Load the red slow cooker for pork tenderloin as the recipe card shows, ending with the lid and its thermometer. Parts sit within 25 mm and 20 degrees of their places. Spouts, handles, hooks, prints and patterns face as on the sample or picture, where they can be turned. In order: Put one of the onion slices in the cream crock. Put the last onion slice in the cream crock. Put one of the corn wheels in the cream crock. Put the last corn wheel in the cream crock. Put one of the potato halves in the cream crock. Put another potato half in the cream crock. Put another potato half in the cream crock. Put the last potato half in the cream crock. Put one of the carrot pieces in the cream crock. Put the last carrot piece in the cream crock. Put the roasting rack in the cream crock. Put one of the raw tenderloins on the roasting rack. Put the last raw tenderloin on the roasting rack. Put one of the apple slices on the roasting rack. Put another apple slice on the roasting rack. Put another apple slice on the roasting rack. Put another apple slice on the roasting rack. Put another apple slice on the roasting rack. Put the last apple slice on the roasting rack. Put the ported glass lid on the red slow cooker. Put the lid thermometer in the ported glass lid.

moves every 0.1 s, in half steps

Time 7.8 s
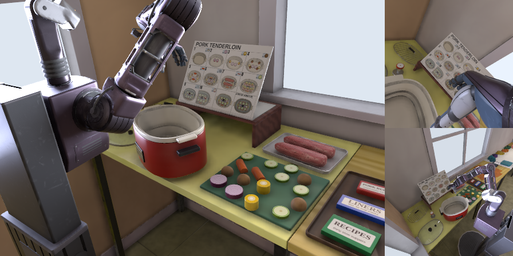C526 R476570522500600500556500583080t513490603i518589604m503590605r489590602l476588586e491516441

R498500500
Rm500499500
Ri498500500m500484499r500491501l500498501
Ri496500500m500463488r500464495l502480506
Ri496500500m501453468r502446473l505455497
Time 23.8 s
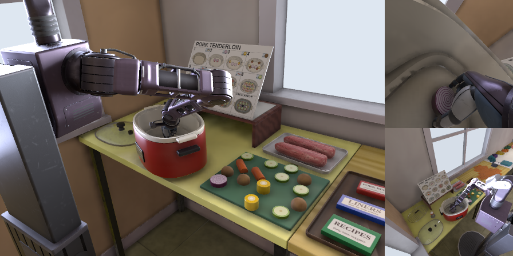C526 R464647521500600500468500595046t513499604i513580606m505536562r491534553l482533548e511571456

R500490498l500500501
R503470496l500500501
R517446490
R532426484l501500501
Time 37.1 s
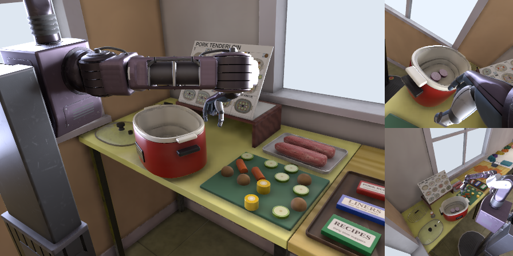C526 R511612485485598488436499577035t513506605i513571606m505536562r492534555l482533550e518550414

R589558438496536502500t500501500i500498500m500501500r500499500l501500500
R587558435498538502500t500506500i500495500m500500499r500500499l500500499e492512467
R584556431498540502500t500499500i500504500m500500501r500500501l500500501e493510473
R579554424498544502500
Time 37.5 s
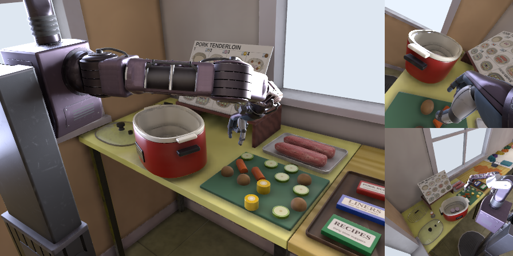C526 R529624472479597491457499591029t513510605i513567606m505537562r492534555l482533549e517553407

R574550416496548502500
R567550411499554504500
R557548408499556504500
R541546422499548504500
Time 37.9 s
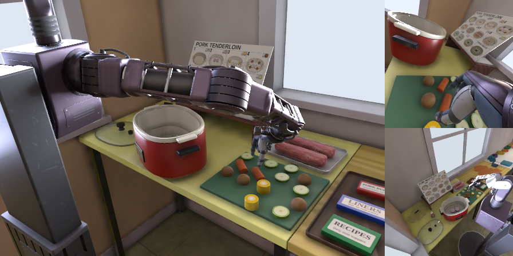C526 R543634455474596498492500600034t513507605i513571606m505537563r492534556l482533550e514556400

R522540451500530502500
R509530479500516500500
R503520494
hold
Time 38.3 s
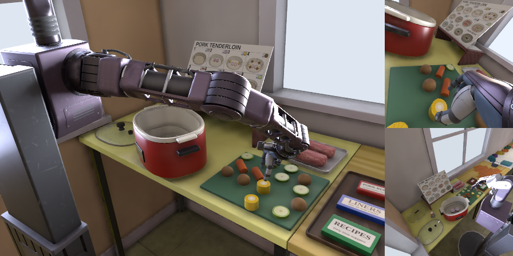C526 R546640449473596502506500600034t513507605i513571606m505537563r492534556l482533550e514558399

R498502500
R498500500500500500500
hold
hold
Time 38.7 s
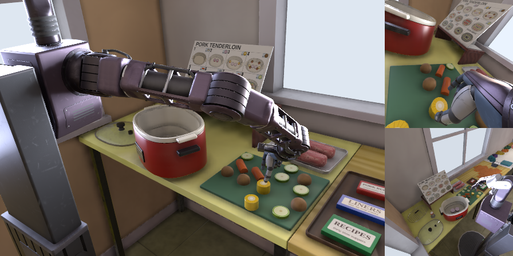C526 R546641448473596502507500600034t513507605i513571606m505537563r492534556l482533550e514558400

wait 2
R496498502
hold
R498496502
hold
